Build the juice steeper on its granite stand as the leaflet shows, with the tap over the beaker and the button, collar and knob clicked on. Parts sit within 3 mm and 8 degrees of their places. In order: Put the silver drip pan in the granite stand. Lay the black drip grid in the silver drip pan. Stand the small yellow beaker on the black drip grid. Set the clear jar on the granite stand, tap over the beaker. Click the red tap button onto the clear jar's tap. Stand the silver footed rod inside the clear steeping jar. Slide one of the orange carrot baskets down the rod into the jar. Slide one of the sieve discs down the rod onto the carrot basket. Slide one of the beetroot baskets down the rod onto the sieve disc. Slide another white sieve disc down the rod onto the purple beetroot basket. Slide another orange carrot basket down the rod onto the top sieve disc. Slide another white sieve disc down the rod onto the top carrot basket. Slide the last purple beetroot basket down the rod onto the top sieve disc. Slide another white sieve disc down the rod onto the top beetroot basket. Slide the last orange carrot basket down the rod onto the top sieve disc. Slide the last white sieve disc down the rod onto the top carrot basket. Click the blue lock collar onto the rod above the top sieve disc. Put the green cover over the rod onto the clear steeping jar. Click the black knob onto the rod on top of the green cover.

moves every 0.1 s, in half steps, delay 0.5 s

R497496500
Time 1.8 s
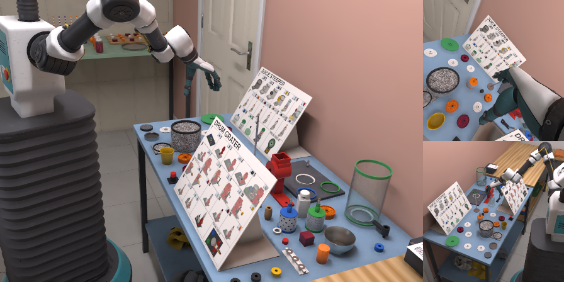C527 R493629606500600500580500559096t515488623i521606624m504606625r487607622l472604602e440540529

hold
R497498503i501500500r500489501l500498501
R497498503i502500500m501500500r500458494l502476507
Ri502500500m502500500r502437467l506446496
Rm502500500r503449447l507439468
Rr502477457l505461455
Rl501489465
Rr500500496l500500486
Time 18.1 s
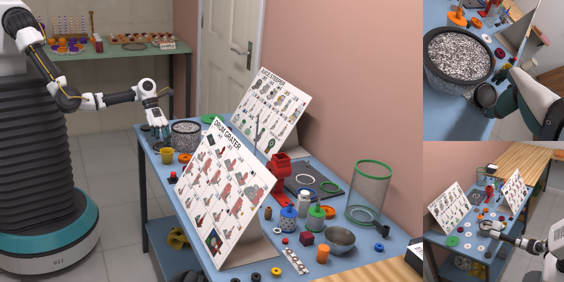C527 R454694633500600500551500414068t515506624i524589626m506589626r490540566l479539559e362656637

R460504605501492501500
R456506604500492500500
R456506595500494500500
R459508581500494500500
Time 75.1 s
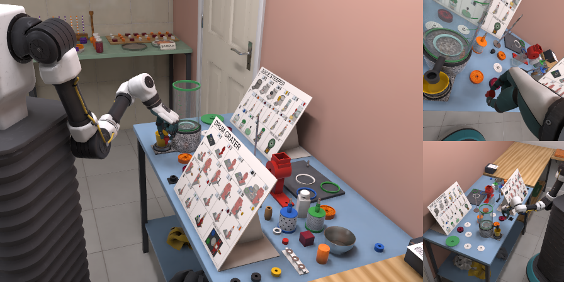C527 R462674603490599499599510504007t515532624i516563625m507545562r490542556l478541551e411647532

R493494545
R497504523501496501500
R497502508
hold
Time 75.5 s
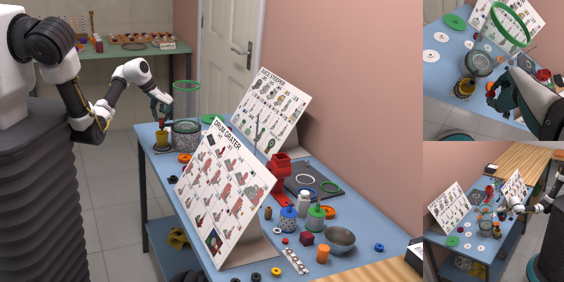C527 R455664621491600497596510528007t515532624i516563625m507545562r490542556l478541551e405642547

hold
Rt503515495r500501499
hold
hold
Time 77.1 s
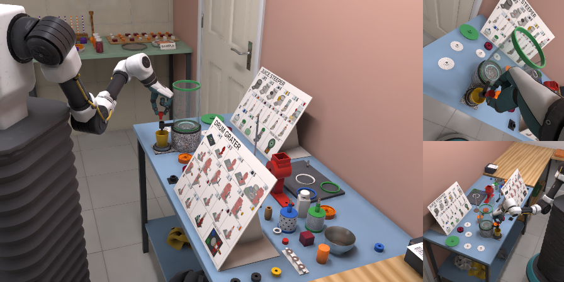C527 R455664632491599496593510536007t517532624i516563625m507545562r490543556l478542551e406638555

R497506500
hold
R497498497
hold
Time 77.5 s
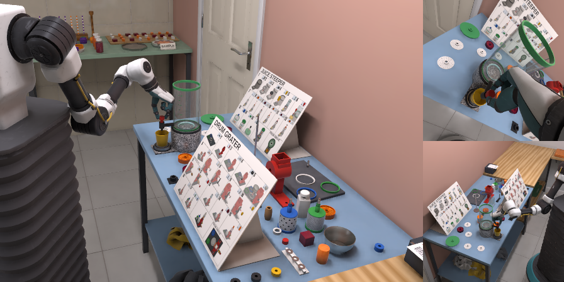C527 R455669633491600497593510536007t517532624i516563625m507545562r490543556l478542551e406639554

Rt501520493i503480493m500500501r500500501
R499500499499500504500t503534484i506467483l501500501
R499502499496500510500t505544474i509457473
R499506499i510457473
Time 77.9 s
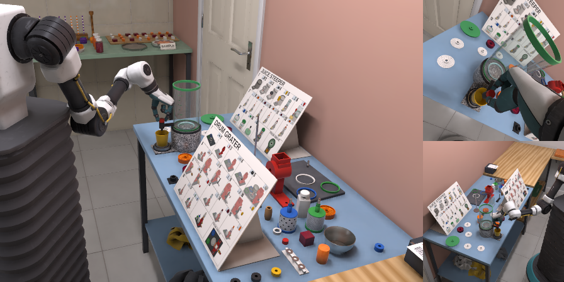C527 R455671633491600497593510536007t517532624i516563625m507545562r490543556l478542551e406639553

R499514499497500506500t506543474i510456472
R500520497496500504500t506542475i510455471m500500499l500500499
R500526497494500506500t506541476r500501499
R500532497494500506500
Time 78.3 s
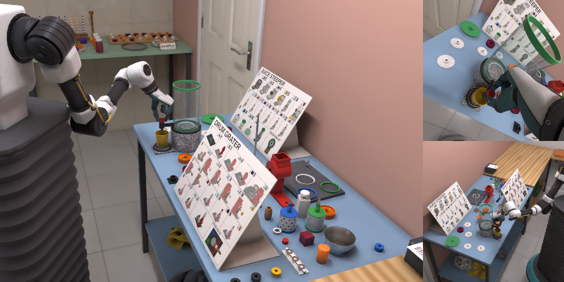C527 R455671633490599496593511536006t516532624i515562625m507545563r490543556l478542551e406639553

R501536496493500507500t506542475i510456474
R501540496
R503542497
R501542496493498510500
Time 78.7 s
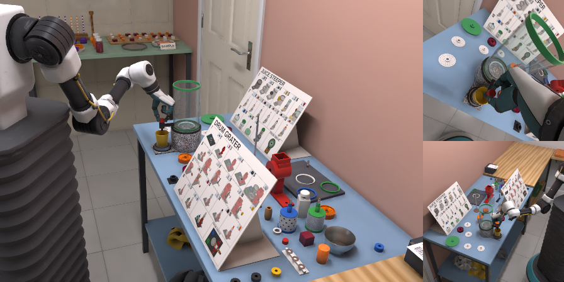C527 R455672633487599495592514535004t516535623i515564624m507545563r490543557l478542552e407638554

R503540497493498510500
R500532497494498508500
R500524497494500506500
R500514497496500504500
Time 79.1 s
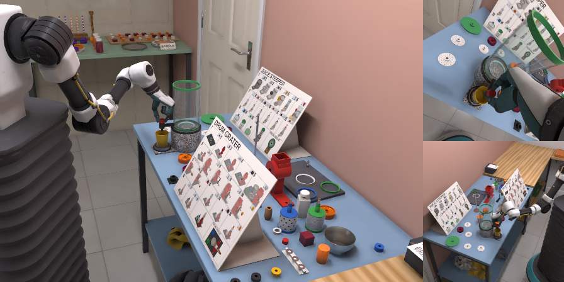C527 R455672632487599495593514535005t516534623i516563623m507545563r490543556l478542551e408638555

R500506497497498503500
R499500499499498501500
R499498499500500497500
R499498499
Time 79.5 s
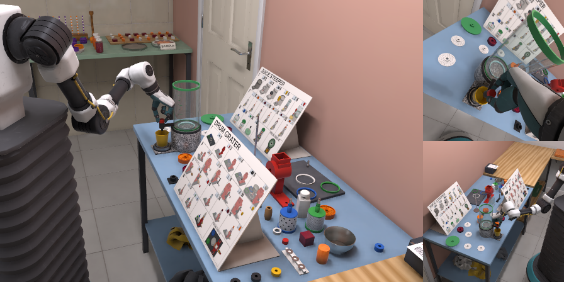C527 R455672632487599496593514535005t516534623i515563623m507545562r490543556l478542551e408638555

hold
hold
R499498499500500500500t505540477i509458477
R499498499501500496500t503534483i507464483r500500499
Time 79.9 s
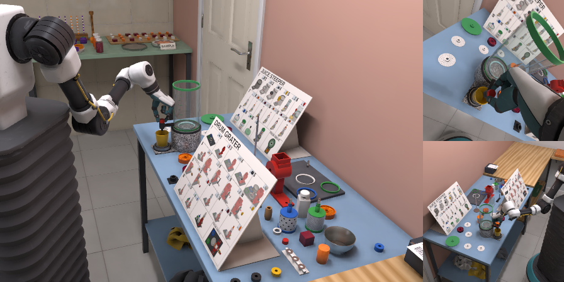C527 R455672632487599496593513535005t516534623i515563623m507545562r490543556l478542551e407639554

R499498499t502527488i505470488m500501499l500501499
R499496499501500496500t501520493i504477493r500501498
R499494499t500512496i502486496r500501499
R499492499t499510497i500489497
R500490500t499508498i500492498r500500501l500500501
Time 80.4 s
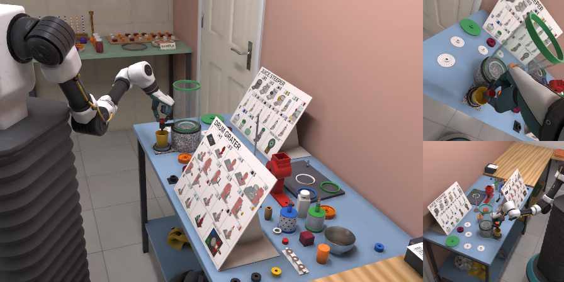C527 R455672632489599496593512535005t516534623i515563624m507545562r490543556l478542551e406639554

R500490500t500507498i500494498m500499501r500499501
Rt501506499i501495499m500499502r500499501l501499501
R499494499t501505499m500499503r500499502l501499502
Ri501496499l501499502
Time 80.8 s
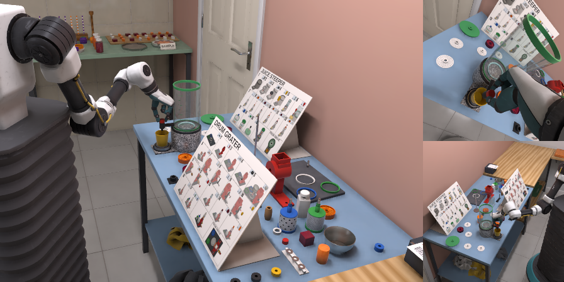C527 R455671632492600497593509535007t516532624i516563625m507546561r490544555l478542550e405639553

Rt500504499m500500503r500499502l501499502
Ri500496499m500500503r500499502l501499502
R497498500t500503499r500499502
R494500500m500500502r500499502l500500502
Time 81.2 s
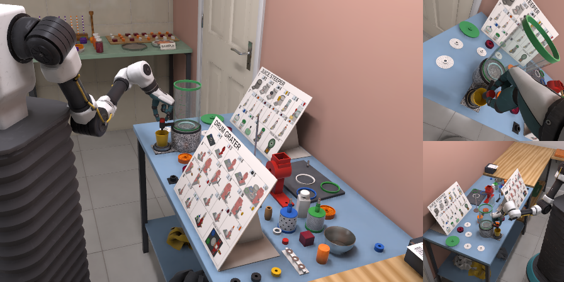C527 R455671632491600497593509535008t516531624i515563625m507545563r490543556l478542551e406639553

R494502500i500497499
R496502499l500500501
Rt500501500i500499500l500500499
R497500497t500499500i500501500m500500499r500501499
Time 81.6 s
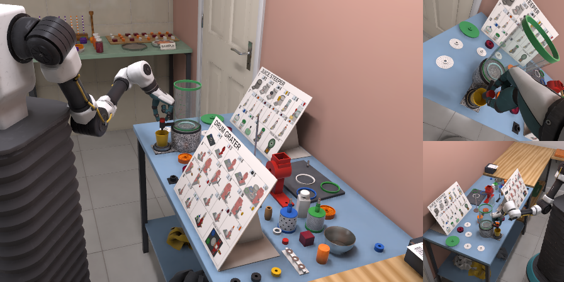C527 R455671632491600497593509535008t516530624i515563625m507544566r490542559l479540553e406639553

Rt500496500i500503500
Rt500495500i500504500
hold
R497492500m500500502r500500502l500500502
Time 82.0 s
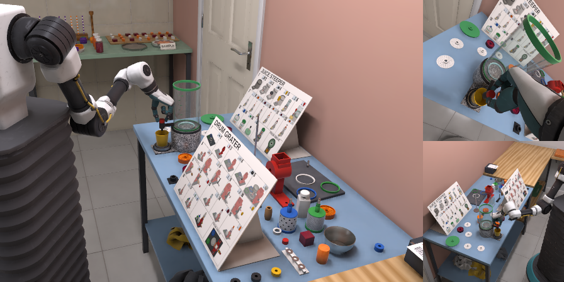C527 R455671633492600497593509535009t516530624i515563625m507544567r490541560l478540555e405639553

R496476499500500497500i500501500m500499505r500498503l500500503
R492458497502500493500r500498504
R479450493503500489500m499500505r500498503
R465454487504500487500m499500502r500500502l500500502
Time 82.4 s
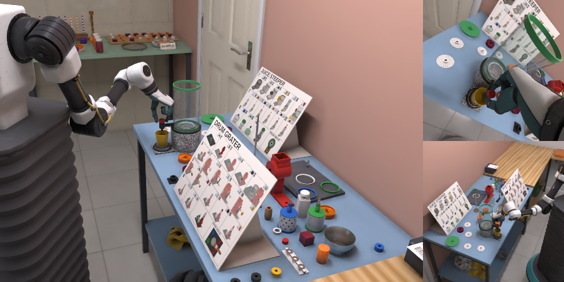C527 R455672632491600497593509535015t515526624i515567625m507544567r490542559l478541554e405639553

R456466484504500490500m500500502r500500502
R459482484l501499503
R476492490r500500502
R490498496
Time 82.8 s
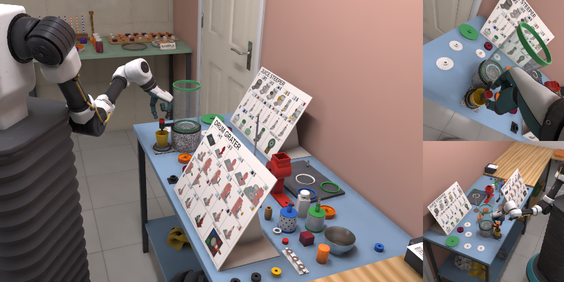C527 R454667632494600498593506535016t515525624i515569625m507543571r490540563l478540556e404639553

Rm500500501
hold
hold
Rt499496501i499505501
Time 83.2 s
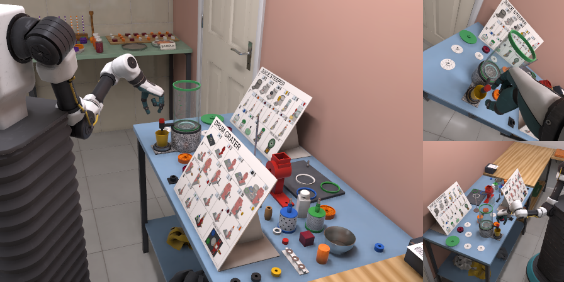C527 R447661629500600500593500535016t515525624i515569625m507543573r490540565l479540559e395640551

Rt499485502i499517502
Rt500473501i500529500
R499496499t500469498i500530497
Rt501477496i501520496
hold
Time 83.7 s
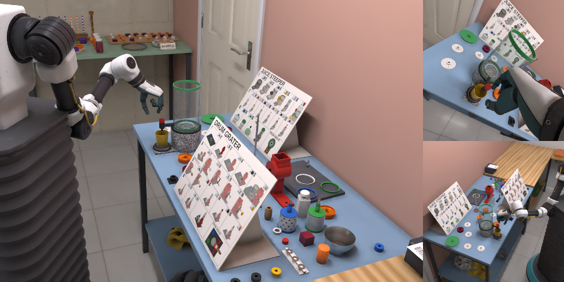C527 R447661629500600500594500535016t515525624i515569625m507543574r490540566l479539560e394641551

Rt500496499
hold
Ri500503499
hold
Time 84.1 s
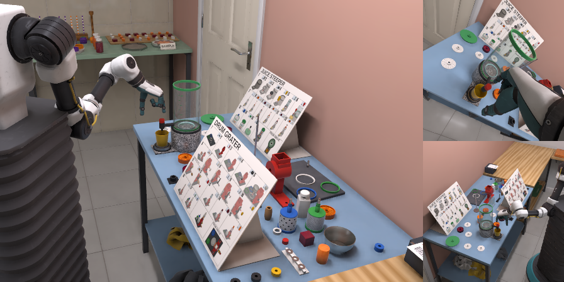C527 R447661629500600500594500535056t515499626i515597626m507543574r490540566l479539560e394641551

hold
hold
R502490484497496497500t500505501i500494501
R509482466494490497500t500511501i500488501
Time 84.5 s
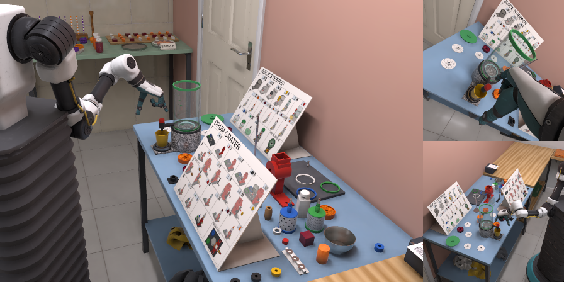C527 R447661629500600500594500535070t515488623i515603625m507543574r491540566l479539560e394641551

R524484441489482494500t500515501i500488501
R540490426483476491500t500513497i500492499
R560492421476470487500t500511491i500491489
R572492428475468485500t500512483i500489484
R585492438473468481500t501509486i501490484
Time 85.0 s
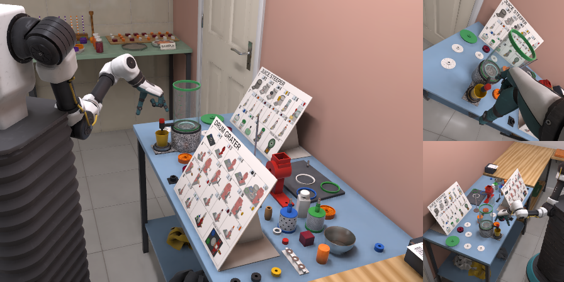C527 R447661628500600499593500536069t515489623i515603625m507543574r490540566l479539560e394641551

R592490448472468480500t501511490i501490491
R596486461472468477500t501511497i501490497
R600486471475470474500t501511499i502488500
R602486479475470471500t501509500i501495500
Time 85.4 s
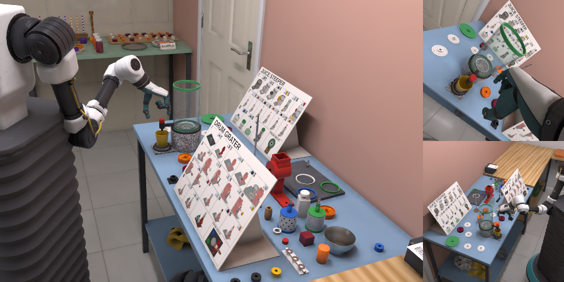C527 R455659614507599489586499551043t515507621i515587624m507543574r490540566l479539560e402645541

R604484486477472470500i501495500
R602482493479474470500t500502500i500499500
R602480499481474469500t499493499i500496499m500500499r500500498l500500499
R605480505479476467500t500498500i500498500m500501500r499500500
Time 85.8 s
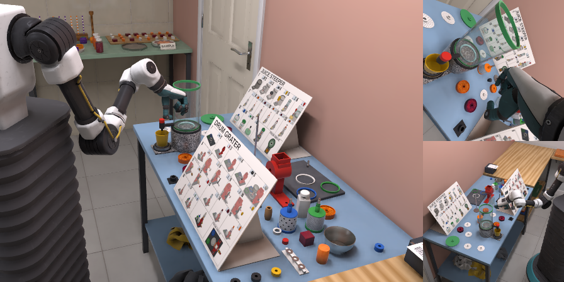C527 R475657603525593474572500570022t517521607i517573608m507543574r490540566l479539560e420645531

R603480509481476466500t500499499i500499499
R602482513484478466500t500503500i500499500m500500498r500501499l500500499
R600480517487478463500t500503500i500500501m499500500r500501500l500499500
R601482522488480462500t500501500i500498500m500500499r500500499
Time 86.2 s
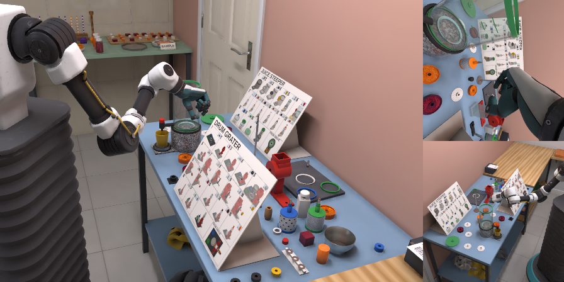C527 R498654600549580467556500583010t518529607i518565608m507543574r490540566l479539560e435640526

R600484526488480462500t500502500i500501500m500500501r500500501l500500501
R591490529489482463500m500500501
R576498527492486466500i500501500
R549512519493490476500
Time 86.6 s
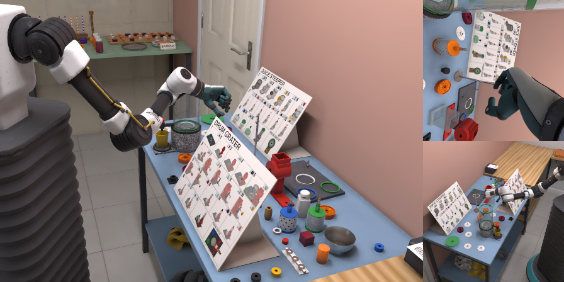C527 R521650602572561467541501591011t517527606i518564607m507544574r490540566l479540559e444635526

R527520513496492484500
R508514506
hold
hold
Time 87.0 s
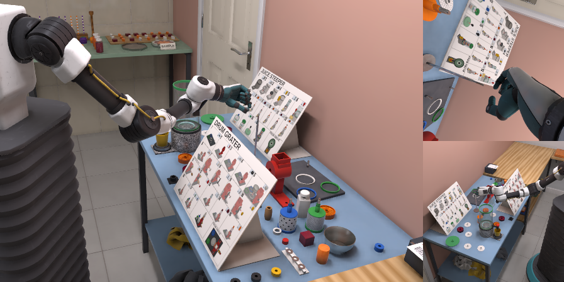C527 R543647607589537473529500596009t517530606i518564608m506544574r490540566l478539560e449630532

hold
hold
hold
hold
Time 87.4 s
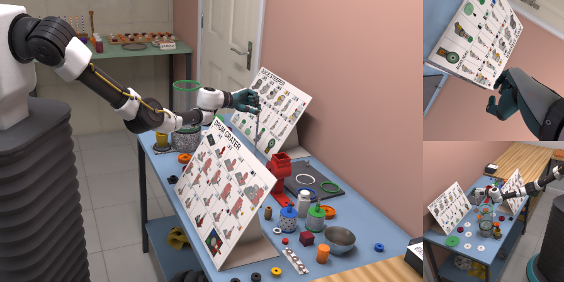C527 R551650610594524477524500597008t517530606i518564608m506544574r490540566l478539560e451626537

R496494499
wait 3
R494514497
R493530496
R493538496
R496528499
R496514499
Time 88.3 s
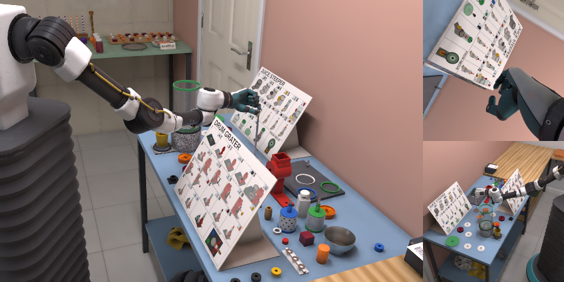C527 R551650610594524477524500597008t517530606i518564608m506544574r490540566l478539560e451626537

hold
hold
hold
hold
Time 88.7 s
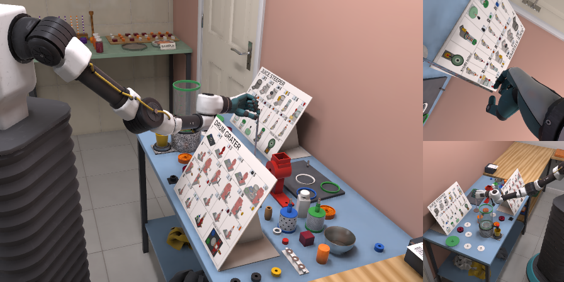C527 R551655610594524477524500597009t517530606i518564608m506544574r490540566l478539560e450626538

R497494497499500499500
hold
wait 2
Rt500505500i500495500
hold
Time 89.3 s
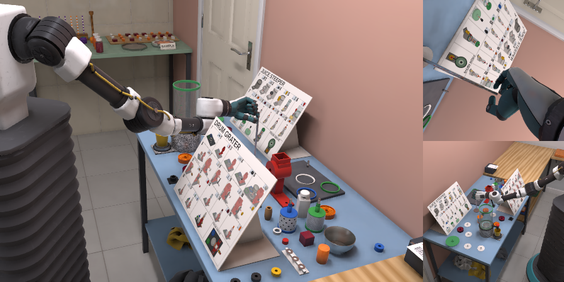C527 R550658610594524477523500597009t517530606i518564608m506544574r490540566l478539560e450626538

Ri500495500
Ri500495500
Ri500495500
Rt500497500i500495500
Ri501495500
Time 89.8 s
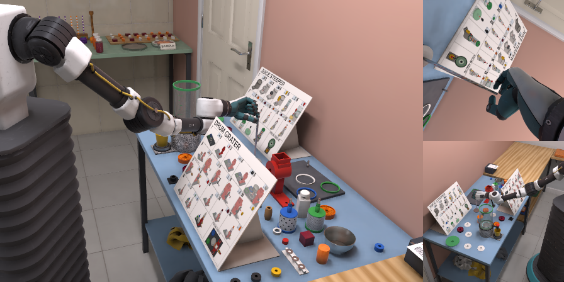C527 R551658610594524477523500597005t517532606i518562608m506544574r490540566l478539560e450626538

Rt500500499i500499499
Rt501505498i501496497m500500499r500500498l501500499
Rt501510496i501493495m500500497r500500497l501500497
Rt501512494i502490493r500500497
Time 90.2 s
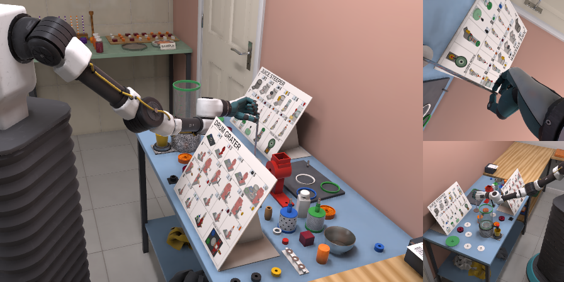C527 R551658610594524477523500597000t517535606i518556608m506543574r490540566l478539560e450626538

Rt501511495i502490494m500500497r500500497l501500497
Ri502489494m500500497r500500497
Rt501511494m500500497r500500497l500500498
Rt501512494i502488493m500500497r500500497l500500498
